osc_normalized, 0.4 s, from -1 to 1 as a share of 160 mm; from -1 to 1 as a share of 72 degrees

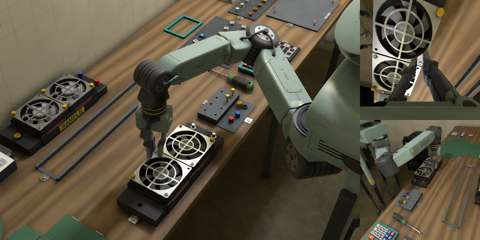R 603 133 81, 0 0 -100, 93 38 0, 13. Base. Camera 20 813 1025, 43 -59 -68, -80 -60 1

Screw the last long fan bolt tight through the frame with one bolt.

[-0.016, -0.029, -0.001, 0.001, 0.000, 0.710, 0.78, 0.000, 0.000, 0.000]
